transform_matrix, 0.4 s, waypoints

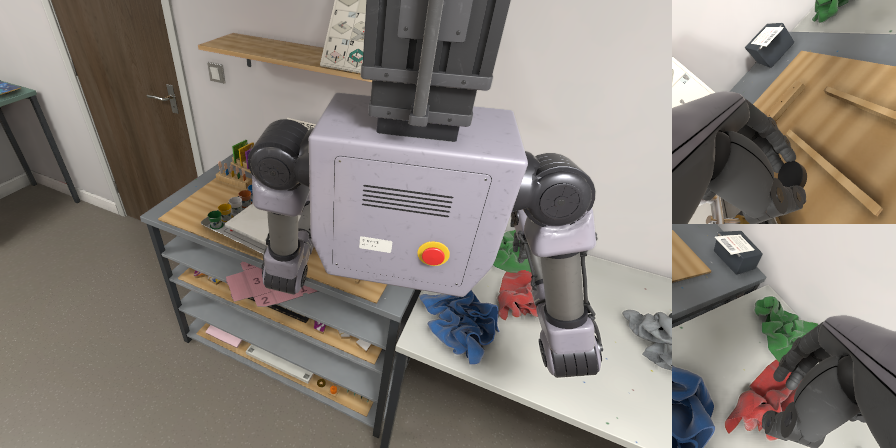R 379 -328 253, -8 0 -100, 100 -1 -8, 31, tips 15 24 124, 22 69 125, 5 70 125, -11 40 66, -27 38 59. L 486 245 111, 0 0 -100, -84 54 0, 23, tips 15 -24 124, 22 -62 125, 5 -61 125, -12 -43 55, -28 -40 51. Base. Camera -584 -2 1019, 77 16 -61, 22 -98 2
right matrix: 0.007 0.996 -0.085 0.379 1.000 -0.007 0.003 -0.328 0.003 -0.085 -0.996 0.253; gripper: 0.031; thumb: 0.015 0.024 0.124; index: 0.022 0.069 0.125; middle: 0.005 0.070 0.125; ring: -0.011 0.040 0.066; little: -0.027 0.038 0.059
left matrix: -0.541 -0.841 -0.002 0.486 -0.841 0.541 -0.002 0.245 0.003 0.001 -1.000 0.111; gripper: 0.023; thumb: 0.015 -0.024 0.124; index: 0.022 -0.062 0.125; middle: 0.005 -0.061 0.125; ring: -0.012 -0.043 0.055; little: -0.028 -0.040 0.051
base: 0.000 0.000 0.000

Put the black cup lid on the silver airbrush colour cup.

right matrix: 0.007 0.996 -0.085 0.379 1.000 -0.007 0.003 -0.327 0.002 -0.085 -0.996 0.253; gripper: 0.032; thumb: 0.015 0.023 0.125; index: 0.022 0.070 0.125; middle: 0.005 0.071 0.125; little: -0.028 0.038 0.059
left matrix: -0.355 -0.935 0.003 0.556 -0.935 0.355 0.001 0.300 -0.002 -0.002 -1.000 0.151; gripper: 0.008; thumb: 0.016 -0.037 0.121; index: 0.022 -0.057 0.123; middle: 0.005 -0.056 0.123
